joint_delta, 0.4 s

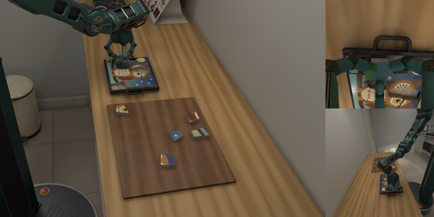R joints -67 47 41 37 -103 70, 214 490 35, 0 0 -100, 100 1 0, 39, tips 0 -28 136, 24 14 136, -24 14 136. Torso joints 746. Base. Camera 654 -712 809, -16 76 -63, 96 25 7

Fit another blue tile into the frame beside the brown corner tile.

R505511458506521482486t500509495i490491493m510494494
